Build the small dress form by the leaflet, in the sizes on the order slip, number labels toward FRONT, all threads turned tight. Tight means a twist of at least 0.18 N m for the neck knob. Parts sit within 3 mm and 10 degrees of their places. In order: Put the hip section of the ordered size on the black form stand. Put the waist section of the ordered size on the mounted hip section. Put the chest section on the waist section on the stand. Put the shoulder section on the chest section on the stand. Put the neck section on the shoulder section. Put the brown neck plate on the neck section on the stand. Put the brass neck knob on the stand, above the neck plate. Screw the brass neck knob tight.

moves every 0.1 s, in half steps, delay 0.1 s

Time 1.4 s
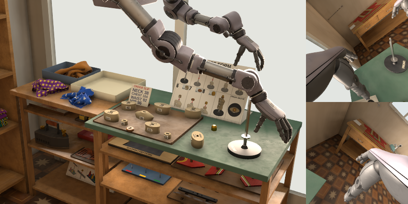C522 R610665589500600500586500449096t515488623i526605624m505606625r484606622l460602603e511589606 L609636704500600500414500551096t515512623i526395624m505394625r484394622l460398603e527582770

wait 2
Lr501511501l500502501
Lr504542494l505524507
Lr505563467l511553495
Lr504552447l512561467
Lr501524456l508540453
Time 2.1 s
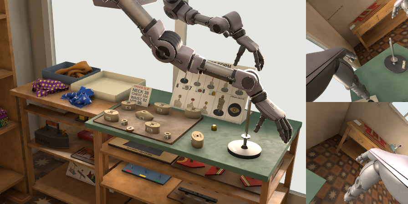C522 R610665589500600500586500449096t515488623i526605624m505606625r484606622l460602603e511589606 L609636704500600500414500551096t515512623i526395624m505394625r488435615l466423610e527582770

Lr500505478l502512464
Lr500501493l499499484
Lr500500495l500499494
R487506482496504498500 L481498503501512502500t500497501i500503501m500504500
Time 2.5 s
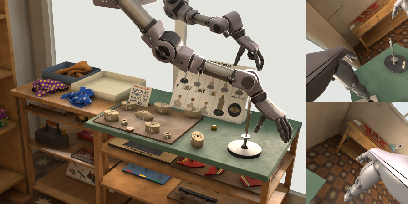C522 R610665589500600500586500449096t515488623i526605624m505606625r484606622l460602603e511589606 L609636704500600500414500551096t515512623i526395624m505394625r489461570l473462563e527582770

R470518455489508496500 L451496507503528503500t500493501i499507501m500507500
R446528430482512494500 L418504515504546505500t500490501i499510501m500510500r500500499l500500499
R431530417477512491500 L398516516505558506500t500494501i499510500m500510500
R421524410472512492500 L387526515505566506500t500495500i500503500m500505500
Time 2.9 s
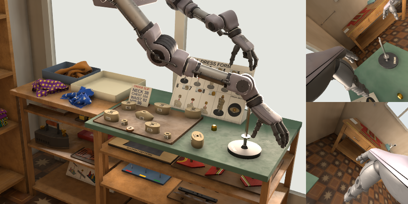C522 R605668581502600493583494445096t515488623i526605624m505606625r484606622l460602603e506594606 L600635705499600502425498566089t515506624i525402626m505400625r489460567l473462560e529568780

R413520411471512493500 L381530515505568506500t500499500i500499500m500501500e583358521
R409510415469512492500 L388530514505564506500t500490501i500502501m500503500r500500499l500500499e566402504
R407502422469508492500 L407528511505552506500t499500500i500501500m500502500r500500499l500501500e517468501
R399494425466506495500 L423524511505544503500t500499500i500499500m500501500r500499500l500501500e472512508
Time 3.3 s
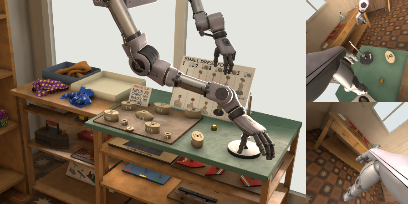C522 R588672562507596473577478441096t515488623i526605624m505606625r484606622l460602603e489604607 L578641709498600508462492592080t515500625i525405626m505406625r489460566l473462559e542542786

R398486432466506495500 L434522509505538503500t500490500i500504500m500505500r500500499l500500499e448532510
R397474441466504495500 L437520509505538503500t500501499i500499499m500501500r500500501l500499500
R394464446465500496500 L431522509504540502500t500500499i500499500m500501500
R396452458463498497500 L423524511506542500500t500505499i500499499m500498500r500500501l500500501
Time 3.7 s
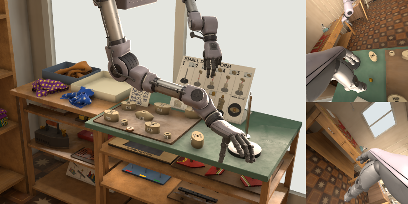C522 R567669547510587451574461445096t515488623i526605624m505606625r484606622l460602603e469610610 L563646711499599512490488599069t515493625i525408626m505410625r489460565l473463559e533547788

R396440465463496497500 L415528512507548499500t500502500m500498500
R401432477463492497500 L410530511507552499500i500502500
R405420484463490497500 L404534514507556499500
R412414499465488496500 L402534515507556499500
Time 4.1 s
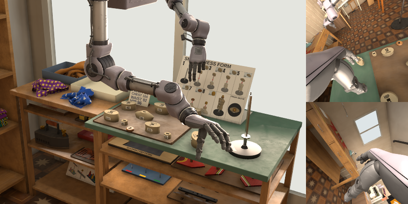C522 R546656538514571431574447460096t515488623i526605624m505606625r484606622l460602603e447611613 L546651714504599516523484596076t515498624i525407625m505408625r489460566l473462560e511560786

R420406508465484496500 L402536515507556496500
R428400520466482497500 L401536516507556496500
R437400528469482498500 L402536518507556496500
R446396538471480496500 L405536518507554496500
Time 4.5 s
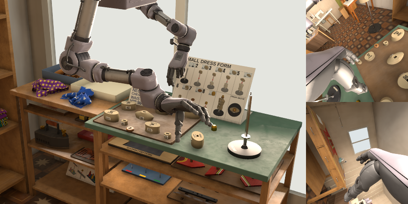C522 R529636540524553419576438482096t515488623i526605624m505606625r484606622l460602603e424606615 L526658716513598516558480579076t515499624i525408626m505408625r489460566l473462560e481572772

R451396544473478496500 L405538518506554495500
R461404544476480497500 L403542519508556494500
R472424537482484497500 L403542519508554494500
R485448526489490499500 L412542517505550493500
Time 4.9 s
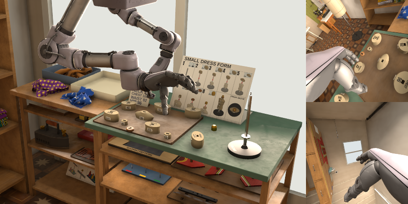C522 R519615548538536415576435506096t515488623i526605624m505606625r484606622l460602603e406597617 L506666719522597512583475551076t515499624i525408626m505408625r489460566l473462560e455574750

R493476511494496500500 L426538515503542495500
L455526512505526496500
L480512507503512497500
R500500500
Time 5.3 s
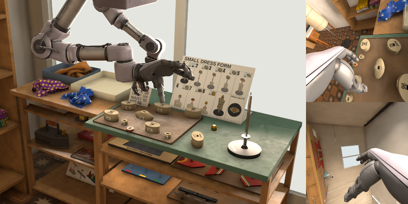C522 R517608552542532415575435513096t515488623i526605624m505606625r484606622l460602603e402594618 L492673722528596507592471526076t515499624i525408626m505408625r489460566l473462560e443570735

hold
L501500502
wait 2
L501502502
hold
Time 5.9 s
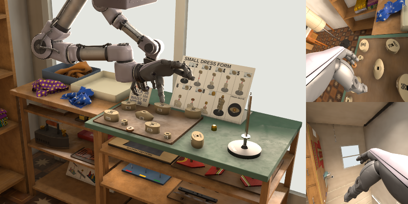C522 R517608552542532415575435512096t515488623i526605624m505606625r484606622l460602603e402594618 L491674722529596507593470523076t515499624i525408626m505408625r489460566l473462560e442569734

L501500502
hold
hold
R500502500 L500502500
R500512500e499512498 L500512500e500512500
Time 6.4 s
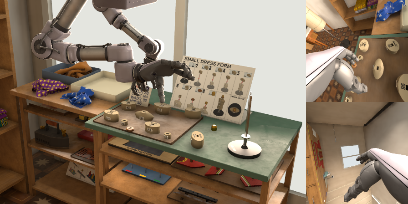C522 R517608552542532415575435512096t515488623i526605624m505606625r484606622l460602603e402594618 L491674722529596507593470523076t515499624i525408626m505408625r489460566l473462560e442569734

R500528500e499528496 L500528500e500530500
R500544500e499542498 L502542499e500544500
R500548500e501546502 L502548499e502548499
R500544500e500544500 L500544500e500546500
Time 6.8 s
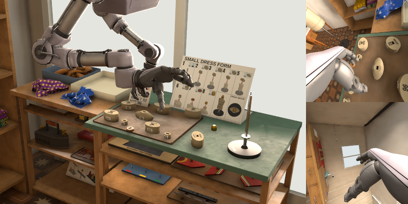C522 R517615552542532415575435512096t515488623i526605624m505606625r484606622l460602603e402599618 L491681722529596507593470523076t515499624i525408626m505408625r489460566l473462560e443575734

R500532500e498534494 L500532500e498534501
R500516500e498518494 L500514500
hold
hold
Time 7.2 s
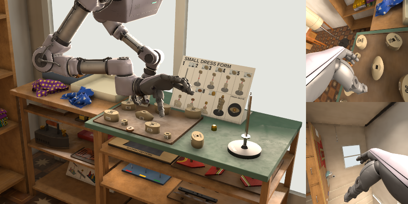C522 R517620551542532415575435513096t515488623i526605624m505606625r484606622l460602603e402606617 L491686722529596507593470523076t515499624i525408626m505408625r489460566l473462560e442582734

hold
L500502500
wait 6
L499500498
hold
hold
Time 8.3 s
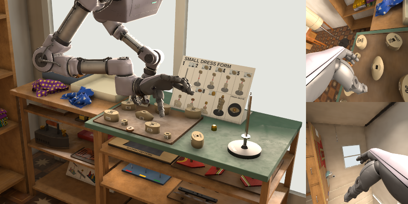C522 R517620551542532415575435512096t515488623i526605624m505606625r484606622l460602603e402606618 L491686722529596507593470523076t515499624i525408626m505408625r489460566l473462560e442582734

hold
hold
B499501494
B497501484
B494502471
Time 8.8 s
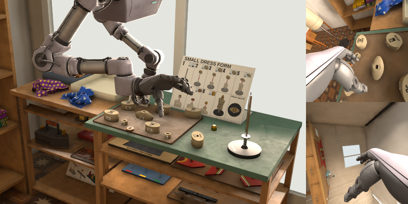C522 R516620551541532414575435512096t515488623i526605624m505606625r484606622l460602603e402606618 L492686722529596507593470522076t515499624i525408626m505408625r489460566l473462560e443582734

L499500501 B491504459
B489505448
B488506441
B486507432
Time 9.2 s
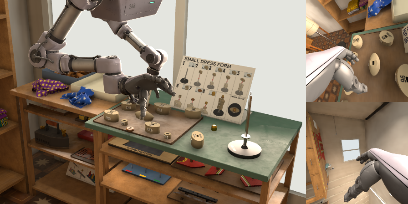C522 R499620550530532410576435502096t515488623i526605624m505606625r484606622l460602603e395606629 L496686723529596503595470510076t515499624i525408626m505408625r489460566l473462560e448582740

B485508426
B484508422
B484508419
B484508418
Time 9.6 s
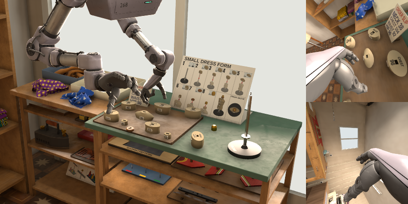C522 R471620554510532406574435486096t515488623i526605624m505606625r484606622l460602603e386606652 L505686723529596497595470490076t515499624i525408626m505408625r489460566l473462560e461582750

B484509418
B484509421
B485508426
B486506433
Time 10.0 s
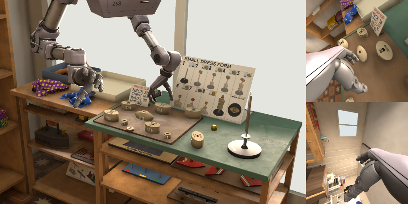C522 R442620564488532406569435469096t515488623i526605624m505606625r484606622l460602603e382606679 L514686721528596490590470468076t515499624i525408626m505408625r489460566l473462560e478582757

B488505442
B490505451
B492504461
B495503473
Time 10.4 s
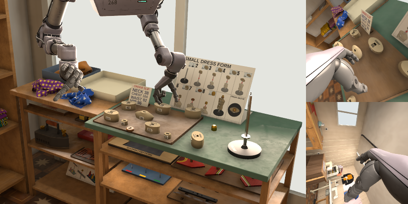C522 R424620575473532409563435459096t515488623i526605624m505606625r484606622l460602603e383606700 L520686718526596486584470454076t515499624i525408626m505408625r489460566l473462560e491582760

B497501485
hold
hold
hold
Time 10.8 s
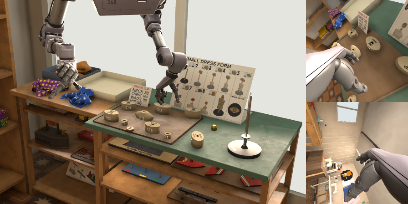C522 R419620578470532410562435456096t515488623i526605624m505606625r484606622l460602603e384606706 L521686717525596485582470451076t515499624i525408626m505408625r489460566l473462560e495582760

hold
hold
L519508516508518497500
L539516533517536491500
L556520547523552488500
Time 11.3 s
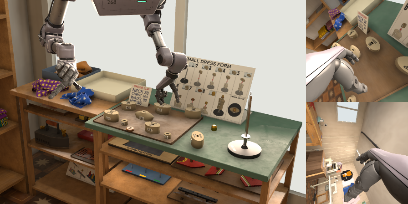C522 R419620578470532410562435456096t515488623i526605624m505606625r484606622l460602603e384606706 L522687718525596485580471447076t515499624i525408626m505408625r489460566l473462560e495582760

L562522551525560484500
L564522551528566482500
L564520547528568482500
L559518543526566482500
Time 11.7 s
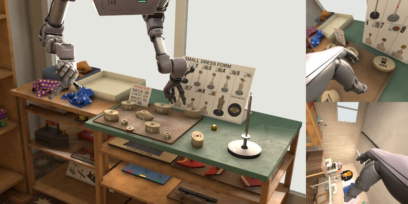C522 R419620578470532410562435456096t515488623i526605624m505606625r484606622l460602603e384606706 L535691729530595490548476416076t515499624i525408626m505408625r489460566l473462560e499586759

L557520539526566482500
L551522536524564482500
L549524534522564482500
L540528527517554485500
